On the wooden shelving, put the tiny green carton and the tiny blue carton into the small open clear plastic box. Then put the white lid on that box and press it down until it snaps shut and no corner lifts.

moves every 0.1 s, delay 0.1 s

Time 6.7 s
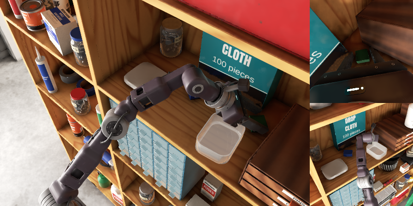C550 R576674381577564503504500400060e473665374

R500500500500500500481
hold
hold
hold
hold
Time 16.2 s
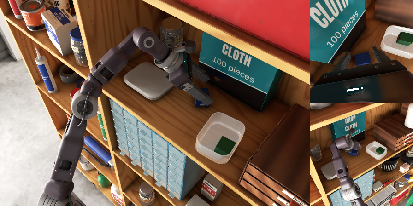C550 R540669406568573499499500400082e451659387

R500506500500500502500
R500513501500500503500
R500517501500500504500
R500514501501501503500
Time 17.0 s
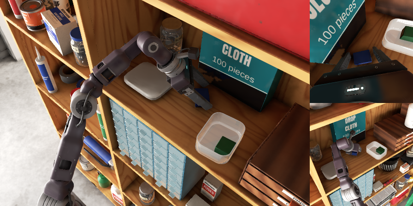C550 R540675406565576499498500400082e450659388

hold
R500500500500500500500
hold
hold
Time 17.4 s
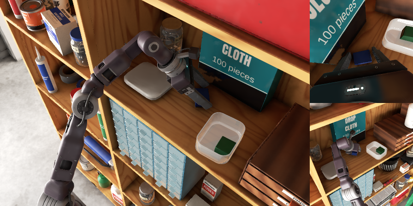C550 R540675407564577499498500400065e451660388

hold
hold
R500500500500500500497
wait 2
R500488496500502496500
R501476491500504493500
R501465480499509489500
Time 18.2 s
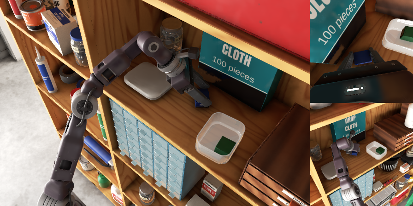C550 R540674406565576499498500400059e450659388

R502464468498514489500
R503473453498520490500
R505485442498526493500
R504495438499528496500
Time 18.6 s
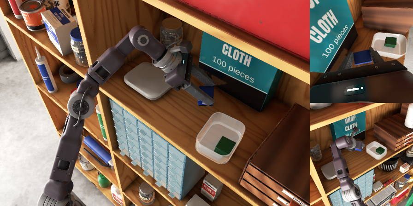C550 R541661394574566485481500402059e449658387

R504498441499527497500
R502500453499521498500
R502500468499514499500
R501500483499508499500
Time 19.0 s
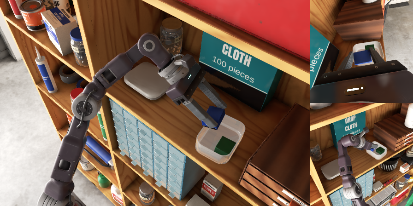C550 R542659373567562461449501414059e453659386

R500500493
hold
hold
hold
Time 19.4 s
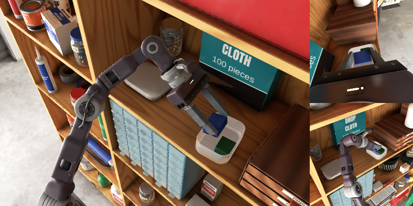C550 R542659368565562455443501418059e454660386

R501512499503500505500
R501523499506500509500
R501528499507500511500
R500526500506500510500
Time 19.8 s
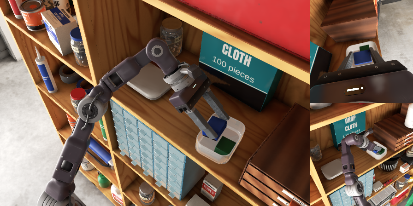C550 R543665368560568458443500418059e456660385

R500523500505500508500
R500519500504500506506
R500512500
hold
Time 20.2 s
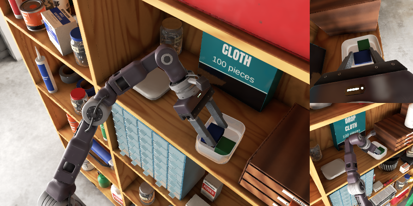C550 R543673368553576463443500418061e459661383

hold
hold
R500500500
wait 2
R500487500497500496500
R498475502495499493500e497501505
R493468509494494492500
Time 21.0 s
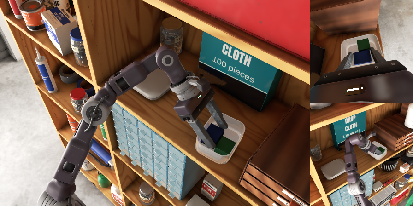C550 R543673368554575462443500418065e459661383

R487473519494488495500
R478483531496480500500
R472494540498474505500
R469501544499471508500
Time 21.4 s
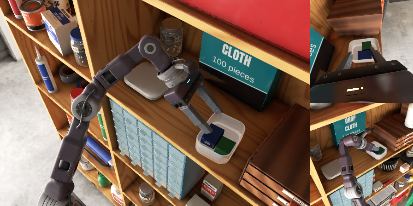C550 R538662374564569466456497410065e450658385

R468505546499470508503
R467506546499469509500
R466507546500469509500
R466507546500470509500
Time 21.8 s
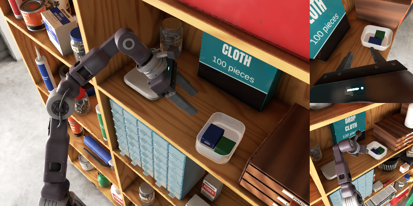C550 R526663392565575491494493400067e436651381

R465507547500470509500
R465507546499470510500
R465507545499470510503
R465507544499470510500
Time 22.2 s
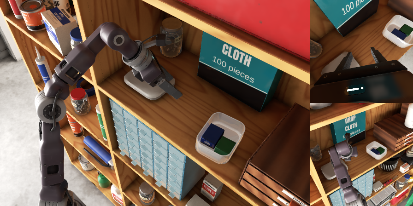C550 R512666410555582514535493406068e432648377

R466506543500471509500
R472505535500476507500
R480504525500482506500
R489503514500490504500
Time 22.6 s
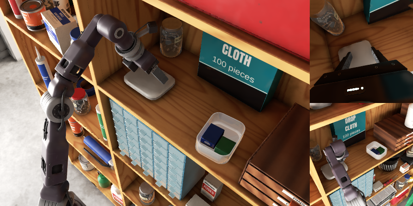C550 R500668426537588531567498426071e436650378

hold
hold
R500500500
hold
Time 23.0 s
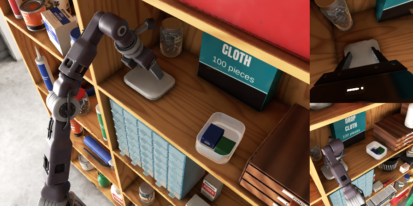C550 R497669429531589534573500432071e439651380

hold
R500507500498499502500
R501514500496499504500
R501517498494501506500
R503516494494504506500
R507510483496511505500
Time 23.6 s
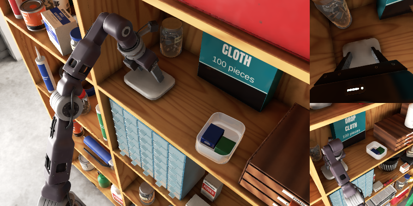C550 R497673429527592530574500432071e441653382

R512505472497518504500
R515504464497524503500
R516504463498526503503
R516504463498528503503
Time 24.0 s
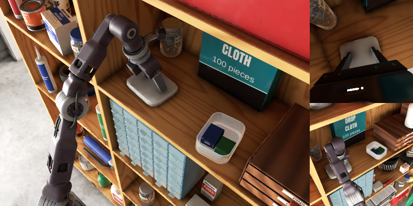C550 R500675420527594520558500419070e443653382

R515504465499529503500e507502501
R514504467499529502500
R513504467499529502500
R513504467499529500500
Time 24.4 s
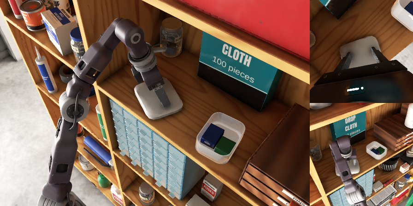C550 R506675407530595508525500403072e445653381

R513504468499530499500
R513503467499530497500
R512503468499529496500
R511503471499526496500
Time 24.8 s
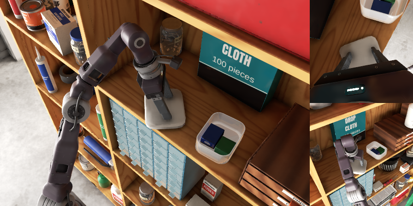C550 R510675394532595496487500401072e447654380

R509503476499522497500
R506503486499514498500
R503504494
hold
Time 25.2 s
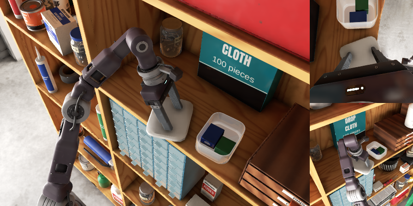C550 R513674385533593486460500408072e447654380

R502504499
hold
hold
R501504497500504500500
R500504495500508500500
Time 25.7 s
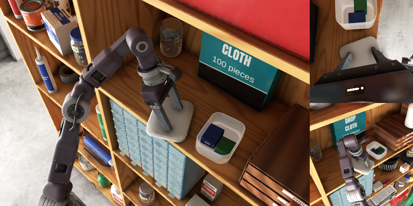C550 R513675385533593485459500409072e447654381

R500504495500510500500
R500504496500509500500
R500504497500506500500
hold
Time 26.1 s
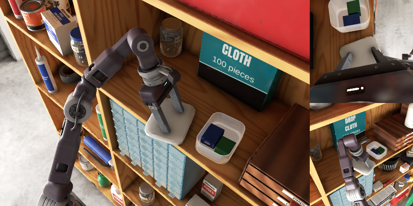C550 R513674383532593481449500414072e448655381

hold
R499492500508499499500
R497481498516497496495
R494477493524494493500
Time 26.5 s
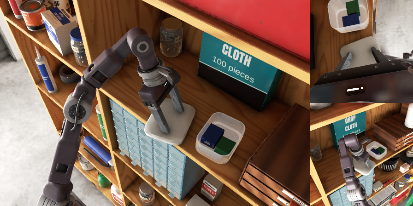C550 R513673383532594486449505414073e448654380

R492483488527493492488
R492492485525494492500
R494500484521495494500e462479418
R496505486517495496500e481490401
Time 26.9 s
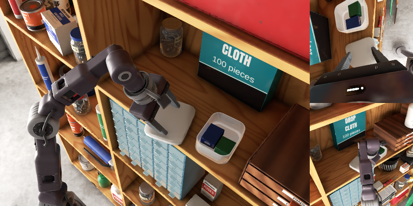C550 R510667378542589520458538418073e433643361

R495504486518494495500
R491499483523493492492
R488498479528493490489
R487500477530492491500
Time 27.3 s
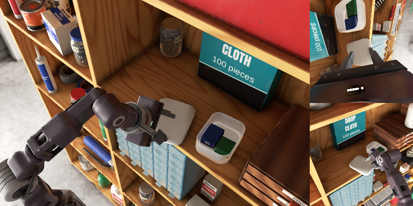C550 R507669372545576547468563429050e426643323

R488502478530492491496
R490506482531491492500
R493510489530492492500
R496516496530492492500
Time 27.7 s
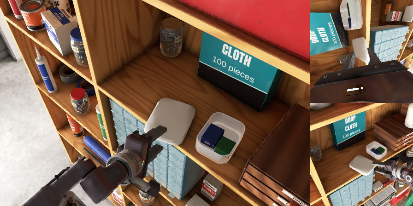C550 R503670365546544577484589458046e419657292

R498519501528492492500
R499519502524493493500
R499514502517495495500
hold
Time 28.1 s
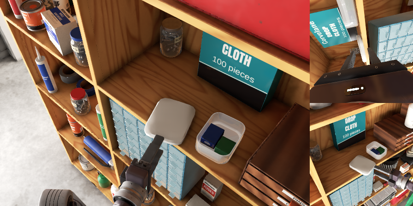C550 R502677365540509591497600492046e424680271

R500502500503499500500
hold
R501500500500500500500
R500500500
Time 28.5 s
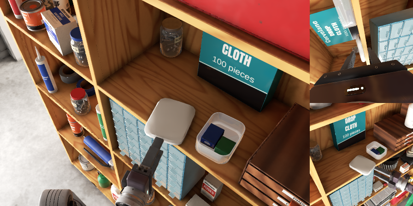C550 R502678365539504592498600497046e427687267

hold
R500500500500500500494
R502500505
R504500511500501500490
R505500514499501500500
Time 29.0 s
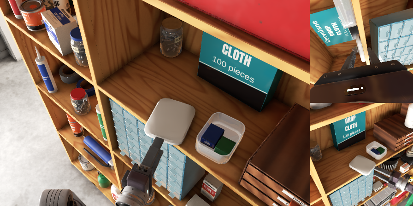C550 R503678365539504592498600497040e428687267

R504500513
R503500508
hold
hold
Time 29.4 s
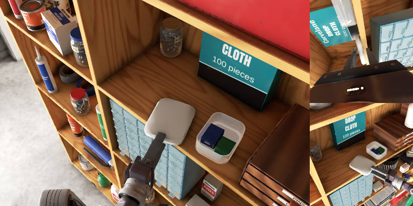C550 R504678370539505592498600496036e430683269

R500500500500500500464
hold
hold
hold
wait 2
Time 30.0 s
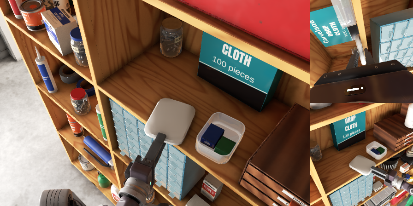C550 R504678370539505592498600496017e430683270

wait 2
R501489499
R503476498500501500500e499491505
R509462495500502500500
R518457490501504500500
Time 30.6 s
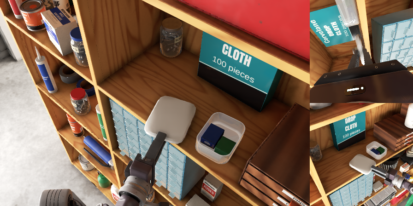C550 R505674370540505592498600495017e430681271

R534467480501507500500
R547482472501509499500
R553493468501510499500
R552497469501511500500
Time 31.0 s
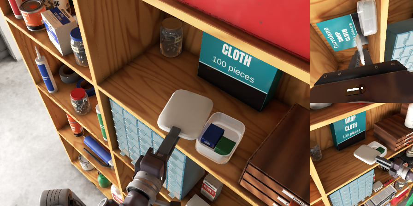C550 R516661363546505589498600495017e433676275

R541499475500510500500
R529500482500507500500
R516502490
R507503496
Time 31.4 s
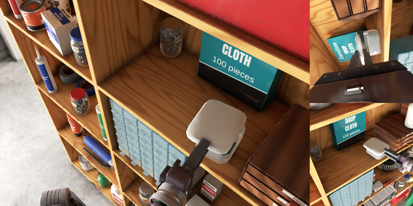C550 R532661353556505583497600496017e439675276

R502504499
R500503500
hold
R500501500
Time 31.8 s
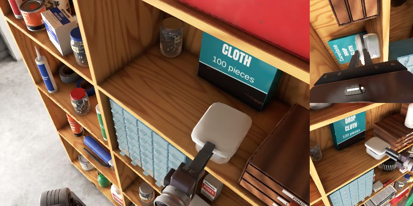C550 R534662352557505582497600496017e440676276

hold
hold
hold
R501503501
R501507502499500500500
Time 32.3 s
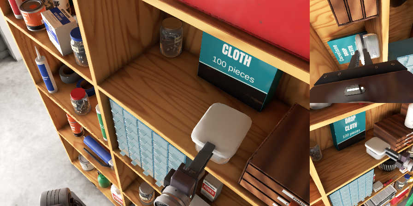C550 R534662352557505582497600496017e440676276

R502508503
R502506503
R501505502
R500505501500500500516
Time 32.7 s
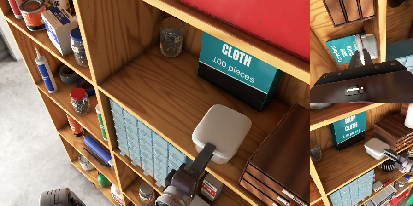C550 R535665353557506582497600495017e441676276

hold
hold
hold
hold
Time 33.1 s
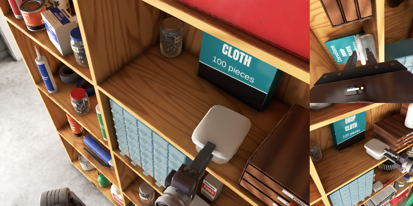C550 R535666354557506582497600495033e441677276

hold
R494500490
R488498482500501501494
R488483481498504502500
R494467490496507504467
R507465506492514508500
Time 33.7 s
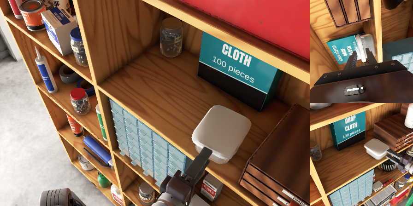C550 R531664348558507581496600495033e436676275

R518475522490520511500
R527493538489522512500
R530507545490522511500
R526514541492518509500
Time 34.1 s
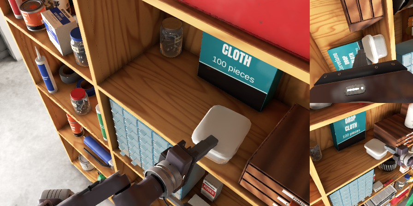C550 R537654355572525564480597485000e430653298

R520514530494513506500
R512513516496507503500
R505512507498503501500
R501509501
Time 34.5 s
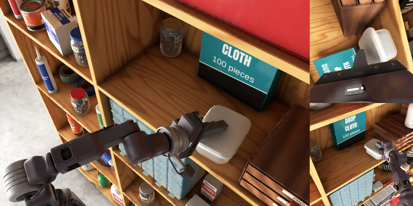C550 R545659367580537548468593481000e431643323

hold
hold
R500504500
R501507500
